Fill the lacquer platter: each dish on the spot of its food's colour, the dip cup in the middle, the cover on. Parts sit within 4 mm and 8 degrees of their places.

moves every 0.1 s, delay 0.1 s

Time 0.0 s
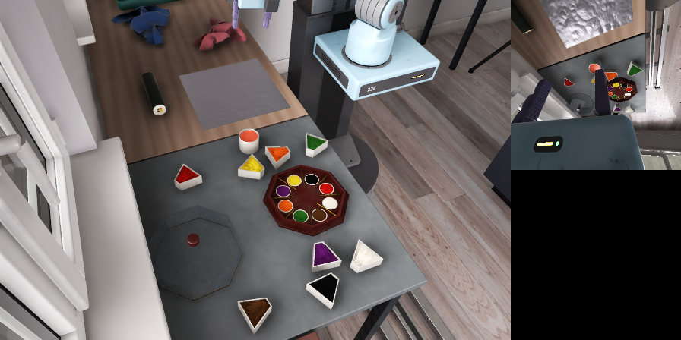C549 R506639498488599508597510521072e574548529

hold
B502500500
B507500500
B513500500
B521500500
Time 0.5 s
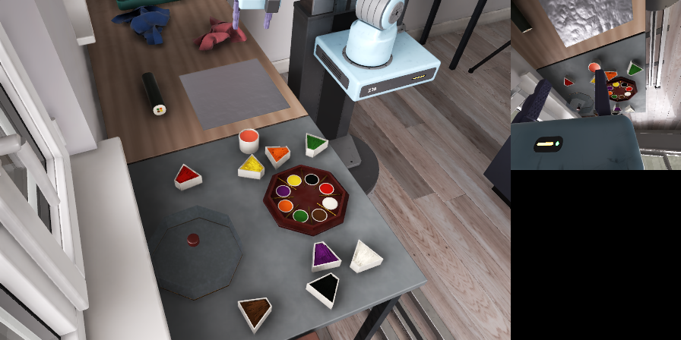C549 R507639495488599508597510521072e575548526

B528500500
B534500500
B539500500
B544500500
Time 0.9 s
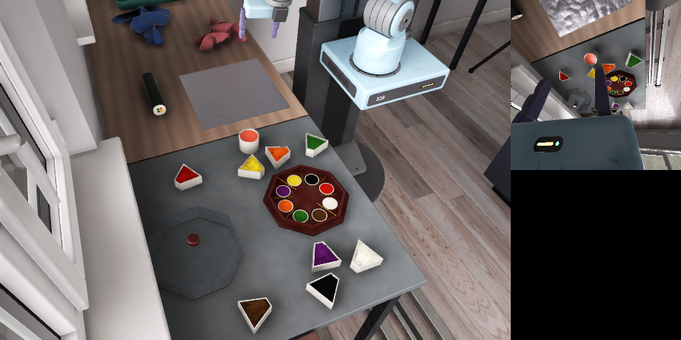C549 R512639482488599508597510521072e580548513

B550500500
B555500500
B559500500
B562500500
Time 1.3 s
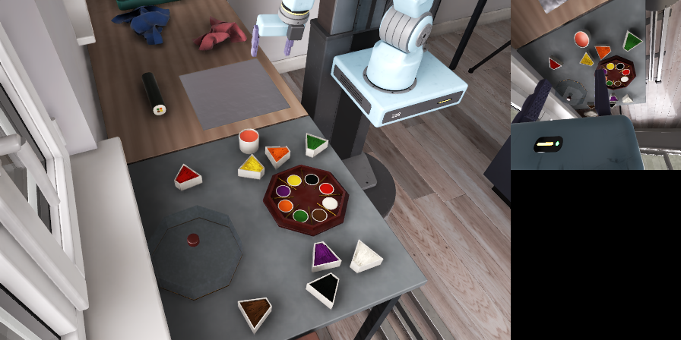C549 R521639460488599508597510521072e589548491

B564500500
B567500500
B569501500
B569501500
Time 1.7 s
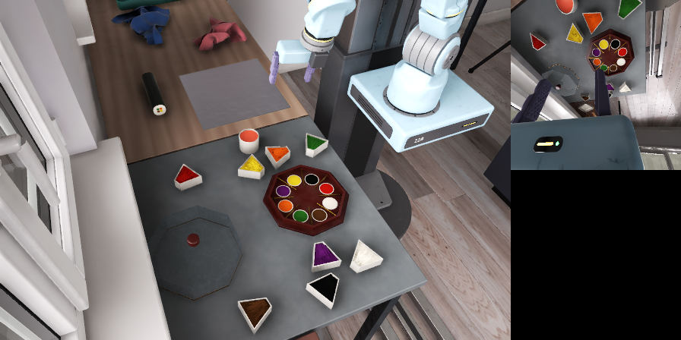C549 R532639433488599508597510521072e599548464

B569500500
B569500500
B568500500
B567500500
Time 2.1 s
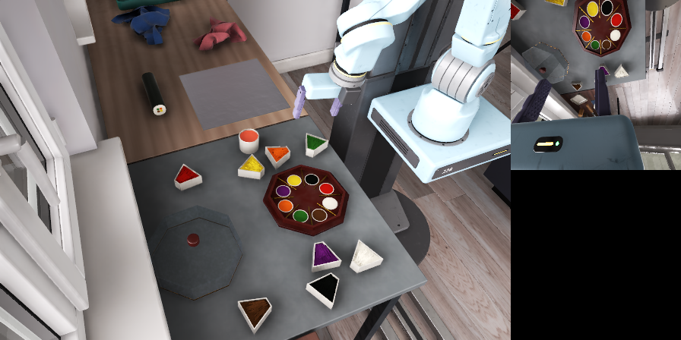C549 R543639404488599508597510521072e610548435

B564500500
B560500500
B557500500
B552500500
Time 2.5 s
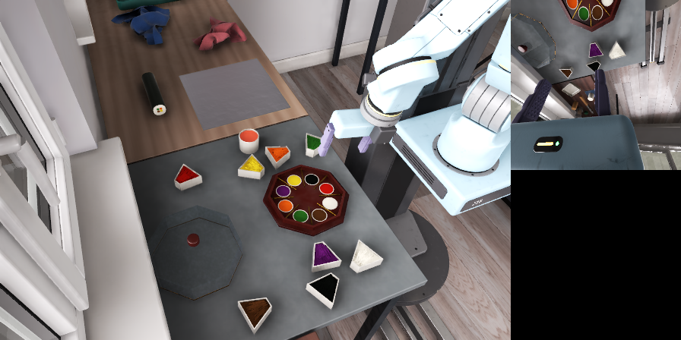C549 R553639379488599508597510521072e620548410

B548500500
B543500500
B537500500
B531500500
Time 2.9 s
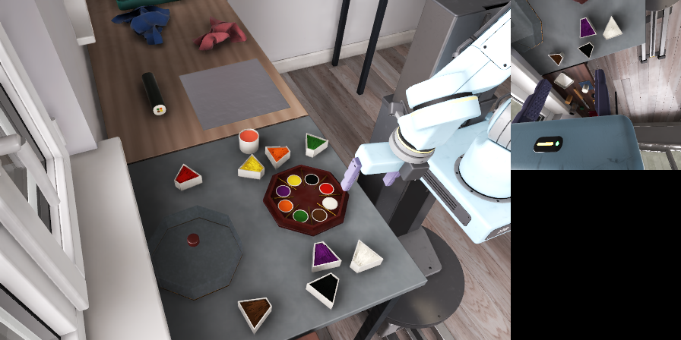C549 R560639361488599508597510521072e627548392

B525500500
B519500500
B511500500
B504500500
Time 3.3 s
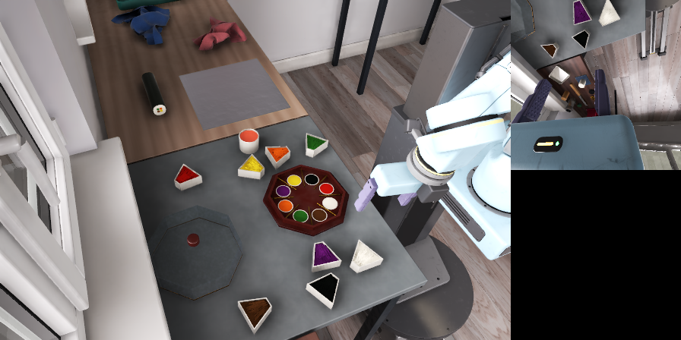C549 R563639353488599509597510521072e630548384

hold
hold
hold
hold
R497504499502499500500
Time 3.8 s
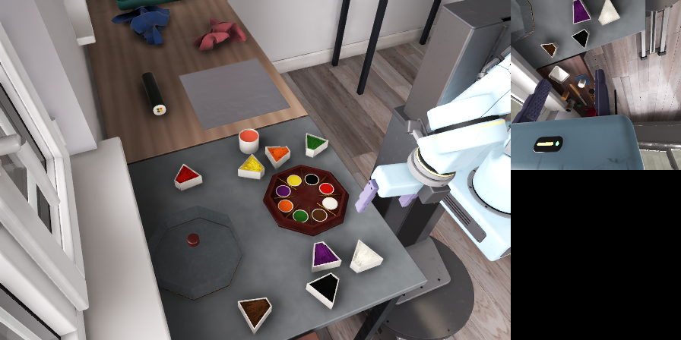C549 R563639353488599508597510521072e630548384

R492509498504498500500
R483518495506497501500
R476526493509496501494
R470532491510495501500
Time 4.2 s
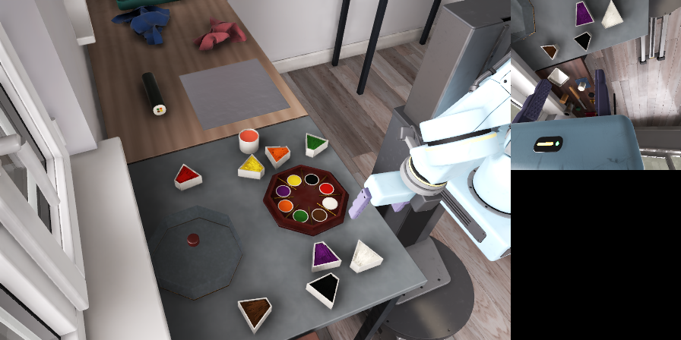C549 R557644352487598515596509526072e622552376

R466534489510495501500
R466534489510495502500
R465535488510495502500
R465534489510495503500
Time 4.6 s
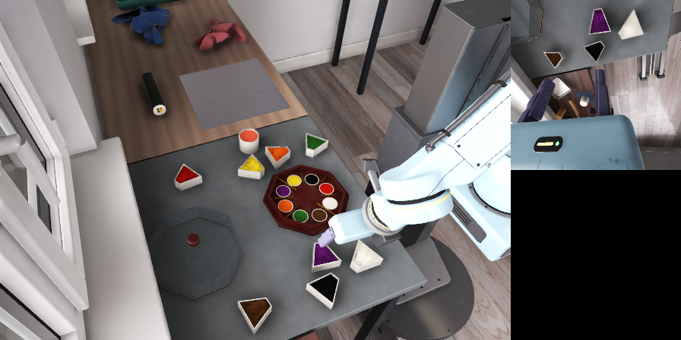C549 R543659347484594529594506534066e607564360

R465534489510495503500
R465535488510495503500
R465535489510495503500
R465538489510495503500
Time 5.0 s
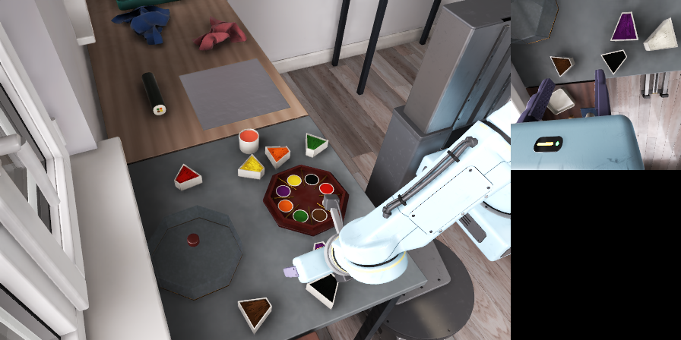C549 R527675342478588542591503541066e594581346

R466541488510495504500
R469540490509495504500
R474537491509495504500
R483529494506497503500
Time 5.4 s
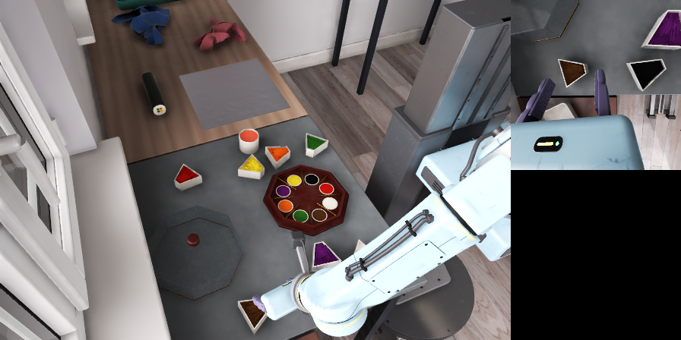C549 R513692338471580552588500548066e585603335

R491520496503498502500
R496510499
R499505500
R500501500
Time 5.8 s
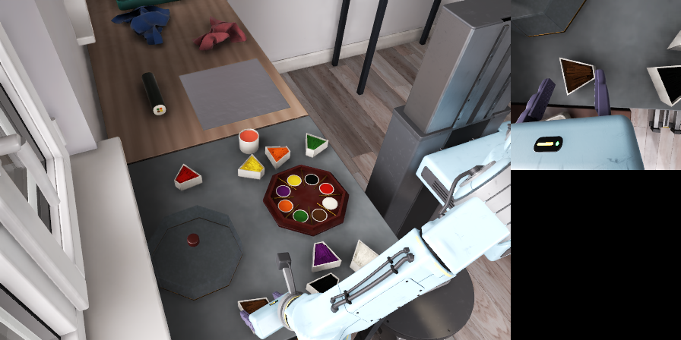C549 R509700337468577555587500550066e584609333

hold
R500500500501500500500
R500500500
R500500500500500500500
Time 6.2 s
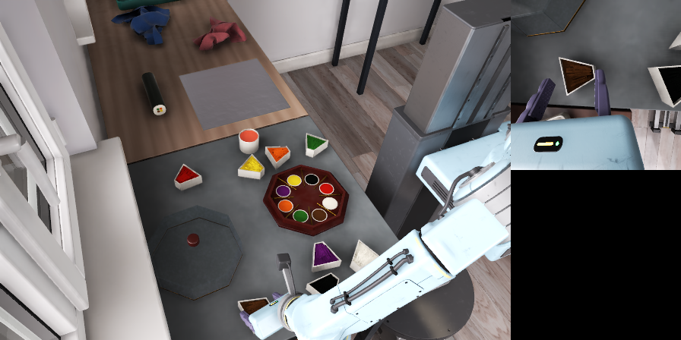C549 R509700337468577556587500550066e584610333

hold
hold
R498503502
R496506503500501500500
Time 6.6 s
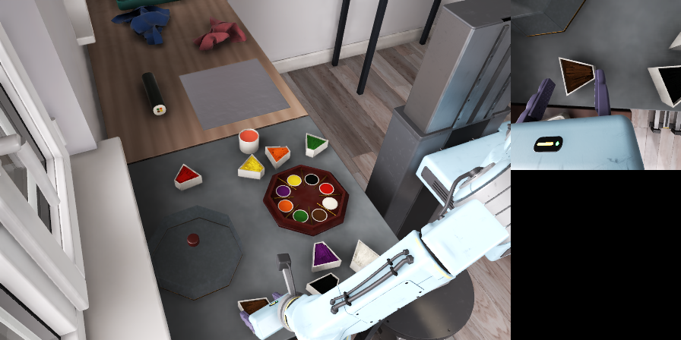C549 R509700337468577556587500550066e583610333

R496510504
R497514503
R498514502
R499513500
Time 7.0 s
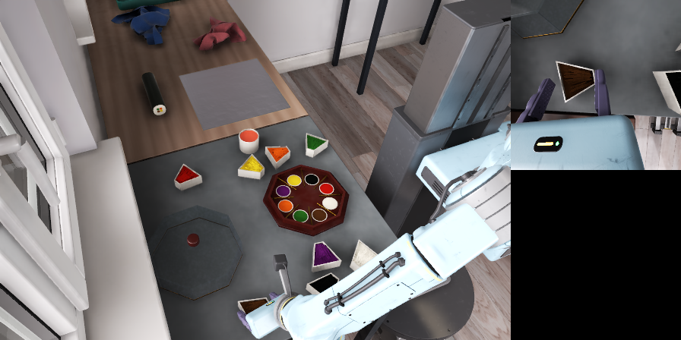C549 R508705339469577556587500549066e581614333

R499509499
R498504499
R498502500
hold
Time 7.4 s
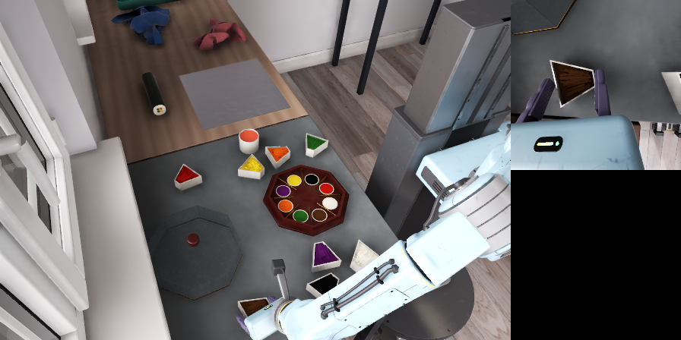C549 R507708338468577556587500549066e580616332

hold
R500499499500500500488
hold
R500500500
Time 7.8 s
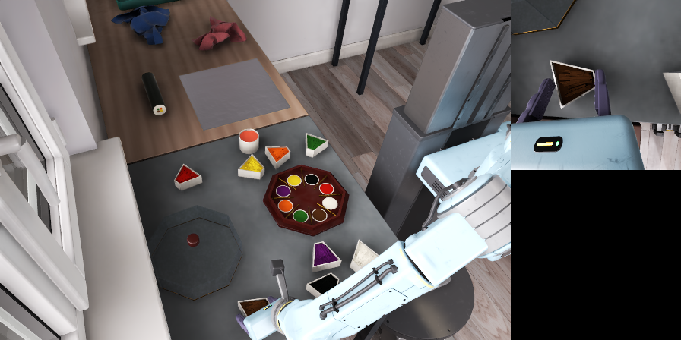C549 R507709338469577556587500549058e580616332

R500500500500500500493
hold
hold
hold
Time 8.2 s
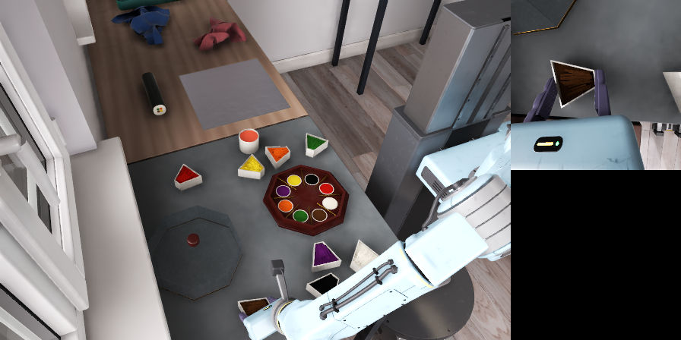C549 R507709338469577556587500549057e580616332

hold
R501496501
R501491503500498500500
R503484508500493500500
R506479515500489500500
R509479522500485501500
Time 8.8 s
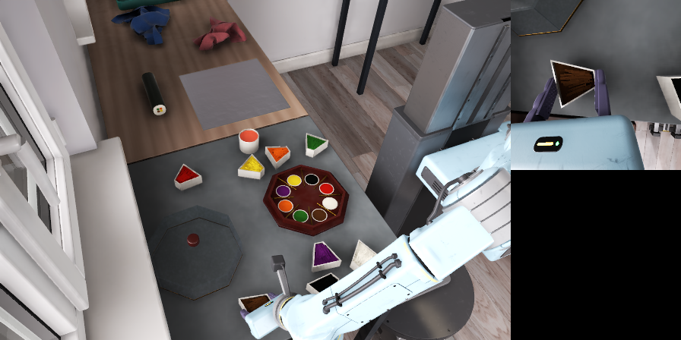C549 R508704341465577554583500555057e583608334

R512484527500483501500
R514491530500482500500
R514496529500483500500
R512499526500485500500
